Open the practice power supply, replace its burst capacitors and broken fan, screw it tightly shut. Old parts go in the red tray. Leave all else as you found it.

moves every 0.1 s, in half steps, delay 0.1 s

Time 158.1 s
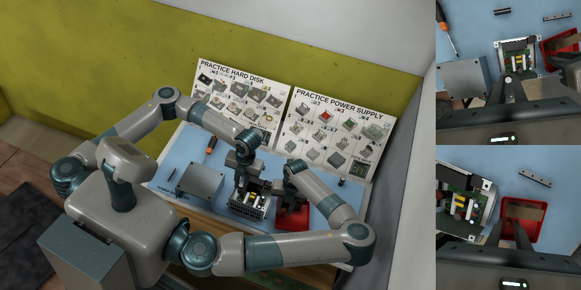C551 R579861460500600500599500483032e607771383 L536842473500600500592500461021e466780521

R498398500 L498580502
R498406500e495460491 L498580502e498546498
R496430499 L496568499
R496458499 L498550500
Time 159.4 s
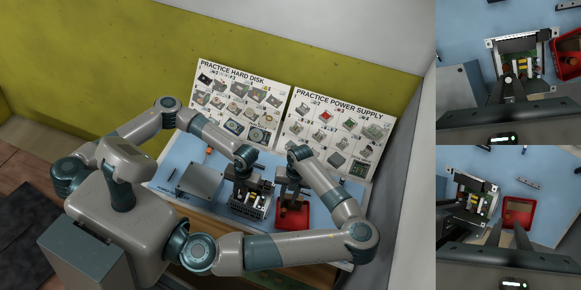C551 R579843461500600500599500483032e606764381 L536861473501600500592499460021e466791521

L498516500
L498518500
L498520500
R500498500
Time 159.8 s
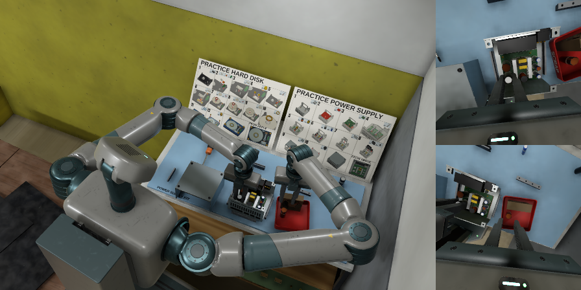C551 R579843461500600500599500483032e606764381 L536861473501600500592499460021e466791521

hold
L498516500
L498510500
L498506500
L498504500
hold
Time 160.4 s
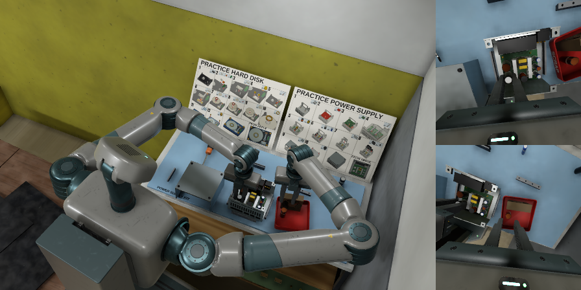C551 R579843461500600500599500483032e606764381 L536861473500600500592500460020e466791521

hold
L498498500
hold
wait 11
L498498500500500500511
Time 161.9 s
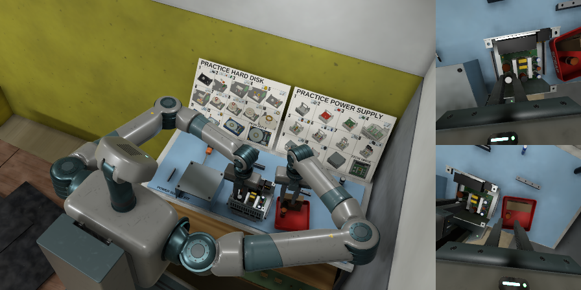C551 R579843461500600500599500483032e606764381 L536861473501600500592500460020e466791521

hold
hold
hold
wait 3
Re495476505
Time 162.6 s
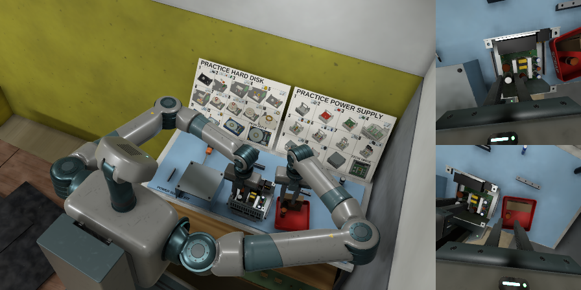C551 R579843461500600500599500483032e606764381 L536861473500600500592500460031e466791521

Re493460507
Re489444508
Re486440512
Re486442510
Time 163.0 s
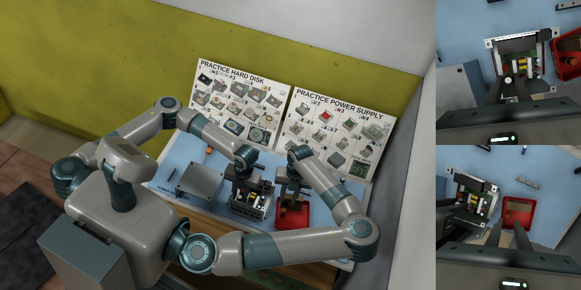C551 R579843461500600500599500483032e604757382 L536861473500600500592500460031e466791521

Re484440514
Re481438515
Re481442517
hold
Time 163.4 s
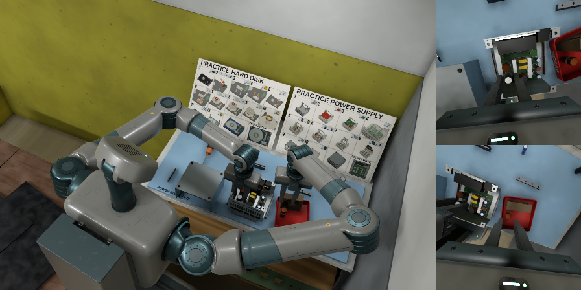C551 R579843461500600500599500483032e602747384 L536861473500600500592500460031e466791521

hold
hold
hold
hold
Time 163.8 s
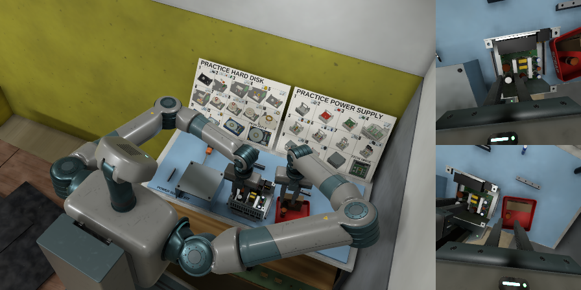C551 R579843461500600500599500483032e601745384 L537861473500600500592500460031e466791521

hold
L496476499
L496452499
L496420501
R494498499500502500497 L491400507
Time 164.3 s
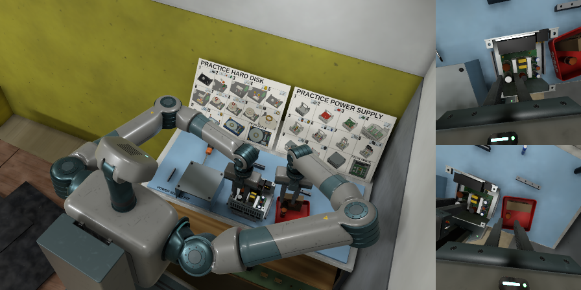C551 R579843461500600500599500483032e601745384 L536857473501600500592500460031e466788521

R475494506500506500500e499504516 L472406534
R451492516500514500496e501510531 L452424561
R418488529500524498500e502520553 L431454590
R395488538500532498497e503530569 L423476601
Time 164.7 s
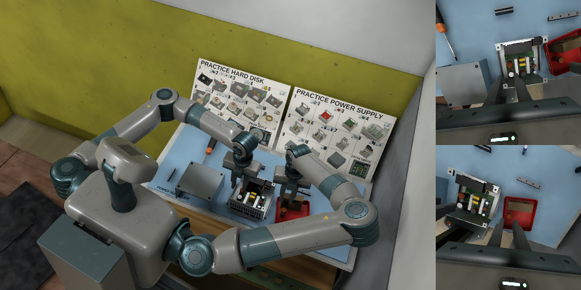C551 R575842462500600500598500479025e601746388 L532844479501600500591500460031e459781526

R393504537502532500500e497530579 L431490590
R404528531502528500500e496526576 L446496570
R436556520502518502500e495530566 L465498541
R464576510
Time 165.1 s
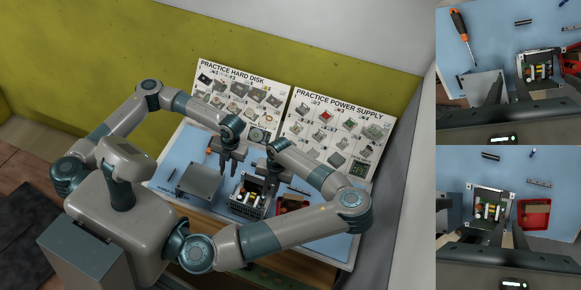C551 R560844468501600500593499463022e600750400 L522842493501600500592499460031e447781534

R485584504
R494582499
R496566499
R496548499
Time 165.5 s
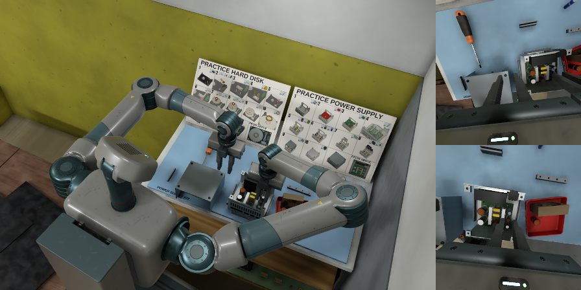C551 R557856469500600500592500461022e601756404 L521842494500600500592500460031e446780534

R496528499
hold
hold
hold
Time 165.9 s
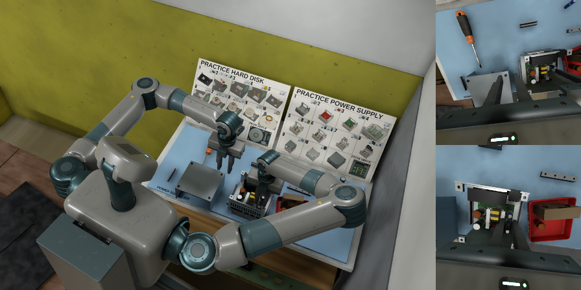C551 R557861469500600500592500461022e601759405 L521842494500600500592500460031e446780534

L498498500
hold
R498498500500502500486
hold
hold
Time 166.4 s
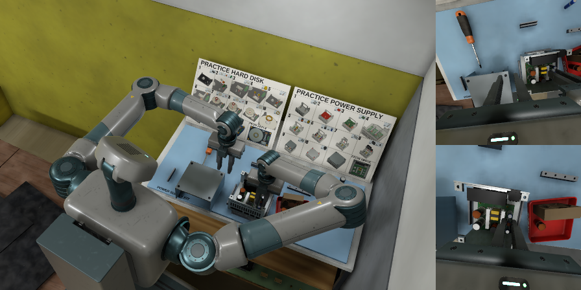C551 R557862469500600500592500460011e601759405 L521842494500600500592500460031e446780534

hold
R498496500
R498494500500500498497
R498490500500500498497
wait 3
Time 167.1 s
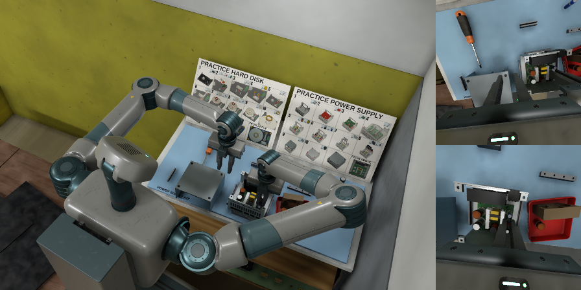C551 R557861469500600500592500460011e601758405 L521842494500600500592500460031e446780534

hold
R498498500500500500497
R496498499500500500497
R496498499500500500497
R496498499500500500497
R498498498500500500497
R498498498500500500497
R498498498500500500497
R498498500500500500497
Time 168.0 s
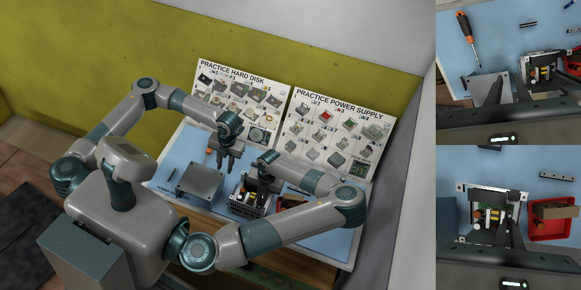C551 R557861469500600500592500460011e601758405 L521842494500600500592500460031e446780534

R498498500500500500497
R498494500500500500497
R496474499500500500497
R496446499500500500497e493468493
R496416499500500500497
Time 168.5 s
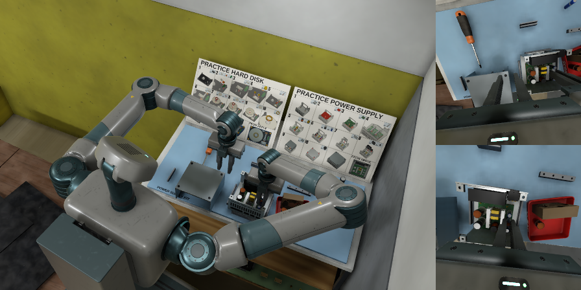C551 R557858469500600500592500460011e601757404 L521842494500600500592500460031e446780534

R498392500500498500497
R503380496500498500497
R515382492500496500497
R550410482498490500497e501470443
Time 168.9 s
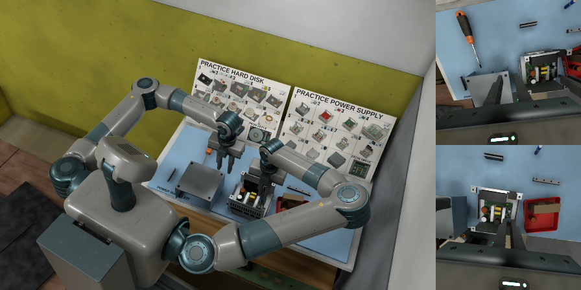C551 R558841468500600501592500461011e600748398 L521842494500600500592500460031e446780534

R588444472498484500497
R620476463498478500497
R632498459500476500497
R632514459500476498497e519546420
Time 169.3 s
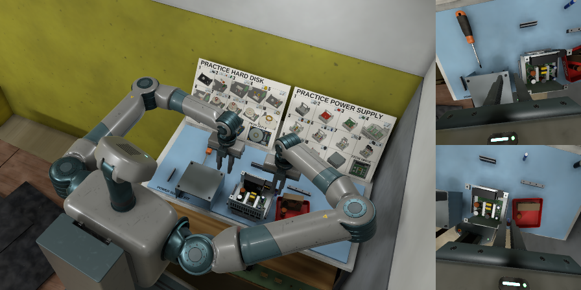C551 R574834464499600500595501470011e602750385 L521842494500600500592500460031e446781534

R622532461500478498497e515544435
R594558469500482498497e511542459
R566582478498488498497e513556480
R536598488498492498497e512562498
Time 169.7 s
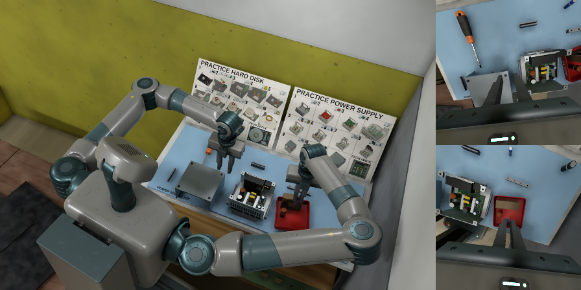C551 R590842458499600500598501480011e604757376 L521842494500600500592500460031e446781534

R517604495500496498497
R505598497500498498497
R498584498500500498497
R496562497500500498497
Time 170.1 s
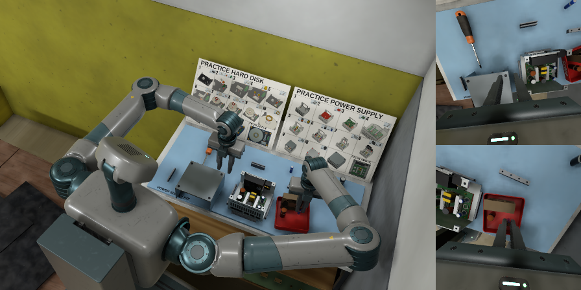C551 R593858458500600500598500482011e606766378 L521842494500600500592500460031e446781534

R496542499502500498497
R496522499502500500497
R496508499502500500497
R498502500500500500497
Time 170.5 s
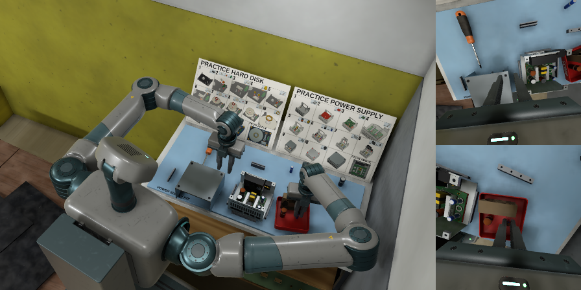C551 R593863458500600500598500482011e606768378 L521842494500600500592500460031e446781534

R498498500500500500497
R498498500500500500497
R498498500500500500497
R498498498500500500511
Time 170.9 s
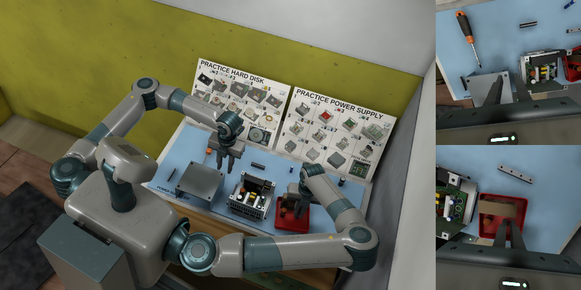C551 R593864458500600500598500482011e606768378 L521842494500600500592500460031e446781534

hold
hold
R496496499
hold
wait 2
